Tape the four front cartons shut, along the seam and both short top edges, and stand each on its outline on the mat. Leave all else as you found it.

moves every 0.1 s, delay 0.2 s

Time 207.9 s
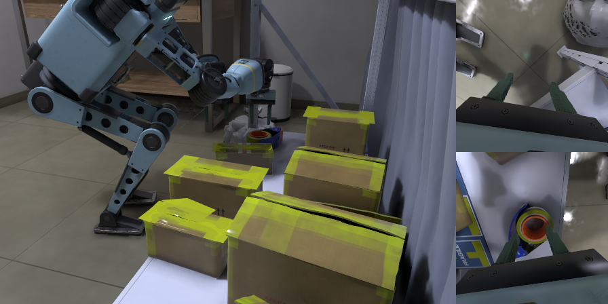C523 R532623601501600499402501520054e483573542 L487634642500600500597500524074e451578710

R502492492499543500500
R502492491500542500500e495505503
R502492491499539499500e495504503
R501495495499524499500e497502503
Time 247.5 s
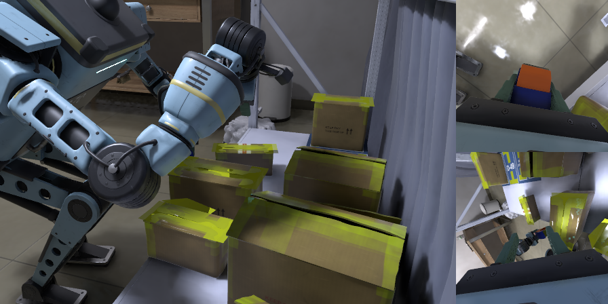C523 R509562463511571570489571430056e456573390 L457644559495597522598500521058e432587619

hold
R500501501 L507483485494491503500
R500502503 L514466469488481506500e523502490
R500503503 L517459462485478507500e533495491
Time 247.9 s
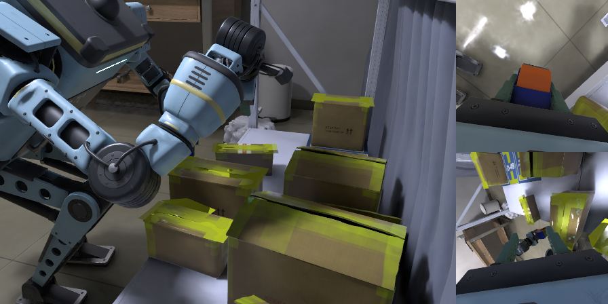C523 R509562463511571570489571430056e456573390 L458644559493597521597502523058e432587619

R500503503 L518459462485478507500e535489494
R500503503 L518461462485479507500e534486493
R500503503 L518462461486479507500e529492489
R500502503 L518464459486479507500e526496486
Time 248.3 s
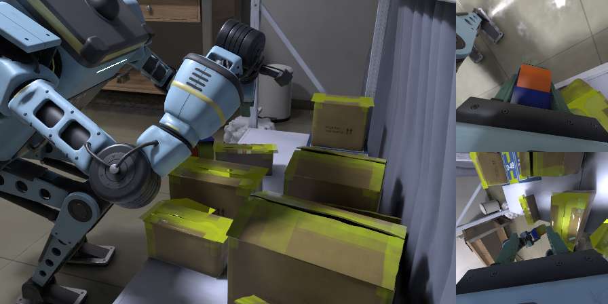C523 R509563464511571570489571430056e456573391 L465627543481598497584518550058e444586615

R500502503 L517467457486480507500e522501482
R500503504 L517469455487481506500e519508477
R500503504 L517471453488482505500e518512472
R500503503 L517474451488482505500
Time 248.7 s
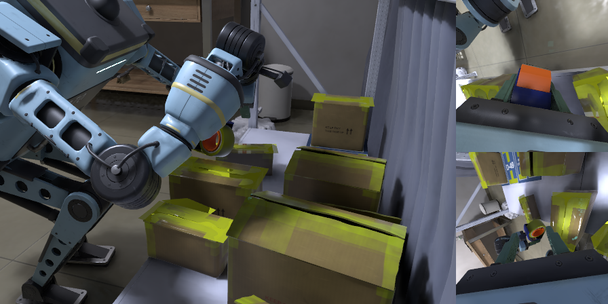C523 R510564466511571570489571430056e456574391 L473612525475592471563538568058e456585609

R500502503 L517476450488483505500
R500502503 L517477450488483505500
R501503503 L517477450489483505500
R501503503 L517478450489483505500
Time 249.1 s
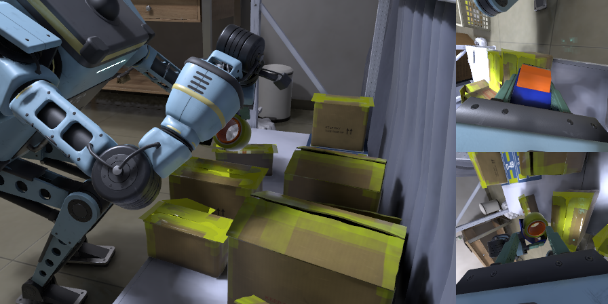C523 R510565467511571570489571430056e456575392 L480601503478584450539555574058e463590595

R500503503 L516481449489484505500
R500503503 L511494453492488503500
R500503503 L505507461495492501500
L501509478
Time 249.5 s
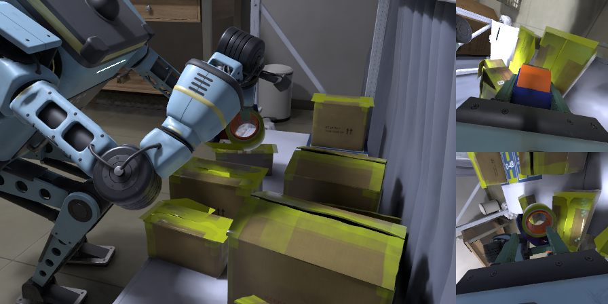C523 R510567469511571570489571430056e456575393 L487593481486573433515569571058e468595579

L500504494499499499500
hold
hold
hold
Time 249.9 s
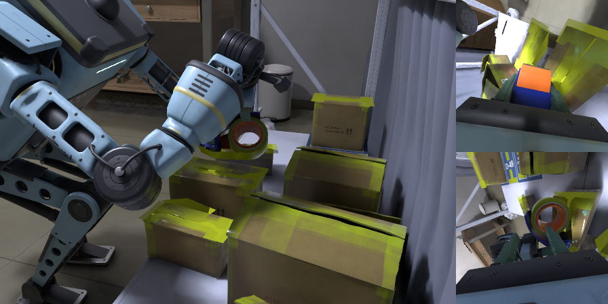C523 R510567469511571570489571430056e456576394 L488595473489570430511571569058e468598571

hold
R502512513
R504525525499500500500
R504528528
R504525525
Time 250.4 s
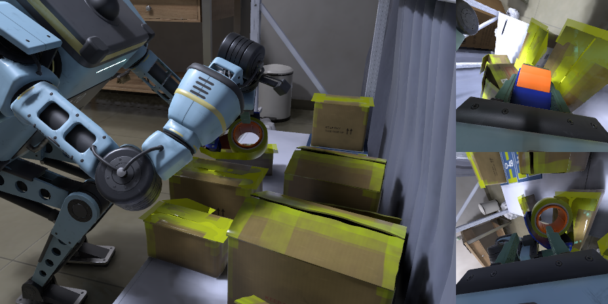C523 R510571473511571570488571430056e456577395 L487595473489570430511571570058e468598571

R503522521
R502518517500500500460
R501510510500500500460
R501503504500500500460
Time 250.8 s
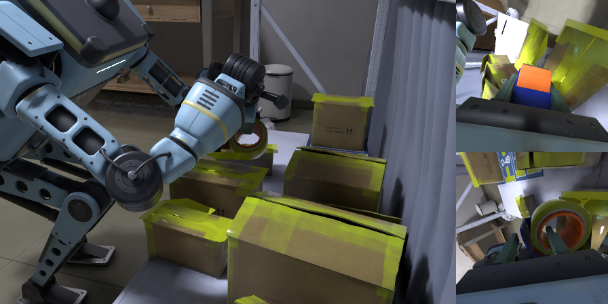C523 R512581483511571570489570430056e457582402 L488595473489570430511571570058e468598571

R500499500500500500460
hold
L501501499500499498500
hold
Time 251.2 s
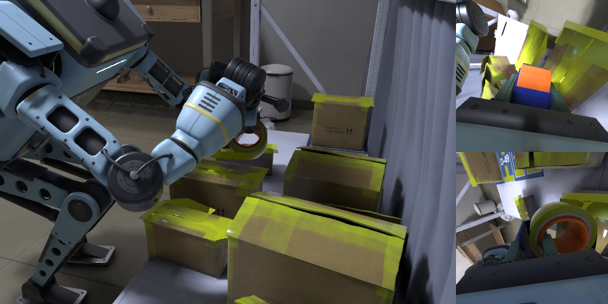C523 R513583485511571569490570429033e457583403 L487595473487571430511571570058e468597571

hold
L500499500500500500500
hold
hold
hold
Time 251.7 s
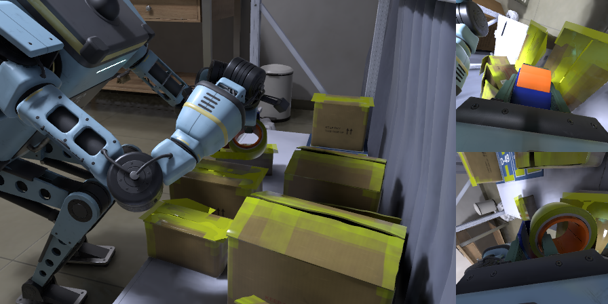C523 R513583485511571569490570429033e457583403 L487595473487571430511571570058e468597571

L500499500500500499500
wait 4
L502501498499499499527
L503502497499498498500
hold
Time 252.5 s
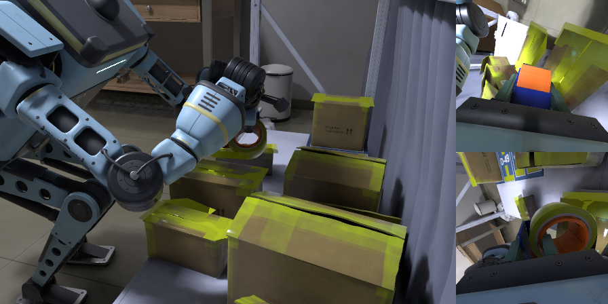C523 R512583485511571569490570429033e457583403 L487595474486571431511571570058e468597571

hold
hold
L500499502
L502489512
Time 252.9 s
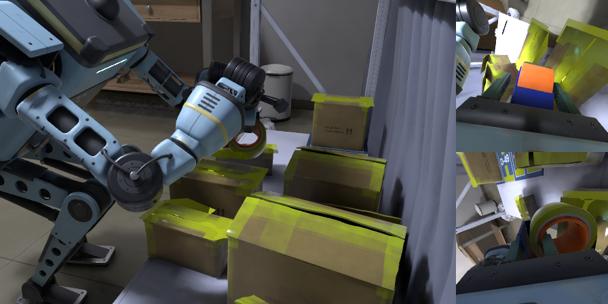C523 R512583485511571570489570430033e457583403 L488595473489570430511571569085e468598571

L504478522
L504473526
L504473526
R500500500 L504473526
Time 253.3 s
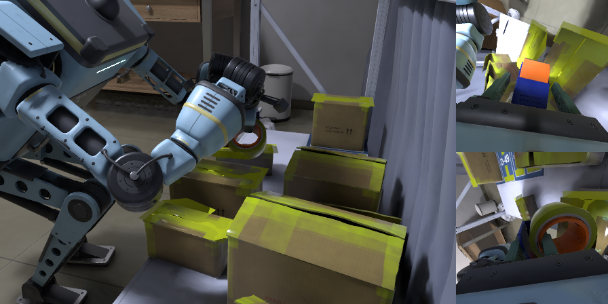C523 R512583485511571570489570430033e457583403 L489589479489570430511571570085e469596574

R499501497500503501500 L503475524
R491505479500517507500 L502484515
R483509460500532513500 L501495505
R479512452500539516500
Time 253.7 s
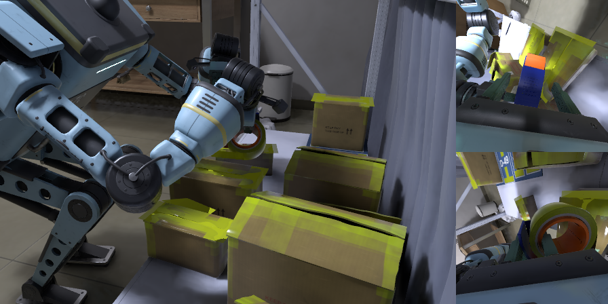C523 R512584484513571569484570431033e456583403 L490578490489571430511571570085e472590581

R478513451499540517500
R477513450499540517500e466510475
R476513449500540517500e467509479
R476514449500541517500
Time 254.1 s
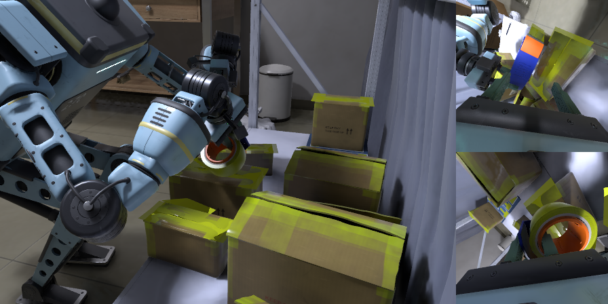C523 R502589463533577554433560456033e442589389 L490578490489571430511571570085e472589582

R476514449500541517500
R475513449500540517500e473497480
R474513449501540518500e474486473
R473513449501541517500e474476466
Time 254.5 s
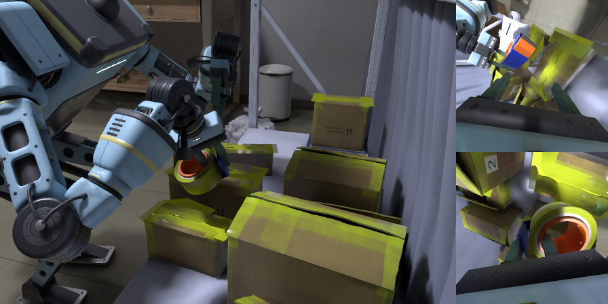C523 R492595441541586531409541508033e427592380 L490578490489571430511571570085e472589582

R472514449501541517500e473470465
R472513451502540517500e472470469
R472512451502541517500e471469473
R471513452502541517500e470473478
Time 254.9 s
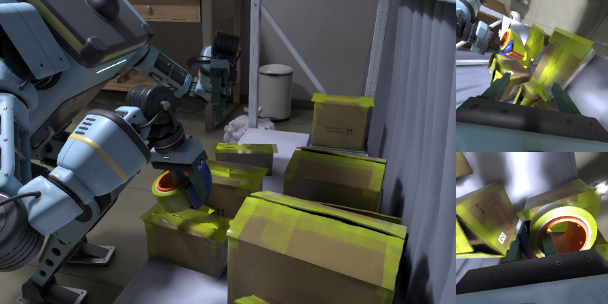C523 R480601418531595510424518562033e415583366 L490578490489571430511571570085e472589582

R472514454502539516500e470480484
R476520461502533513500
R481526469501527510500
R486535479501519507500
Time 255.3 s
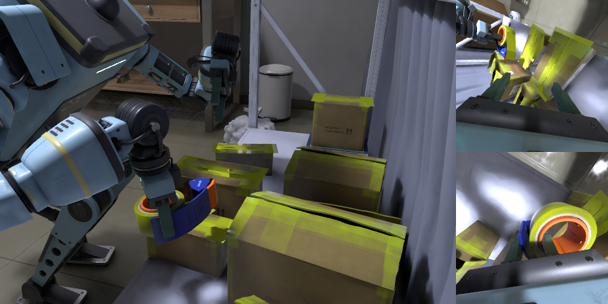C523 R467607398510599500470503595033e402571356 L490578490489571430511571570085e472589582

R492543487501511504500
R496550494500505502500
R498552499
R499545501
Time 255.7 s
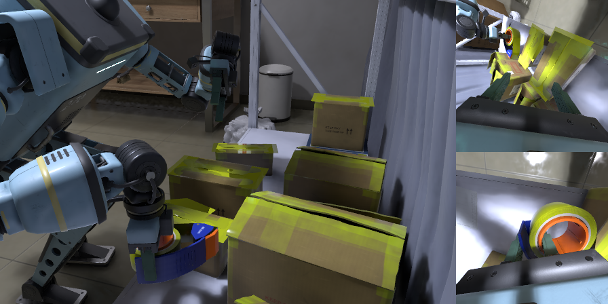C523 R462624390500600500495500600033e393571356 L490578490489571430511571570085e472589582

R500535501
R500525500
R500516500
R500507501
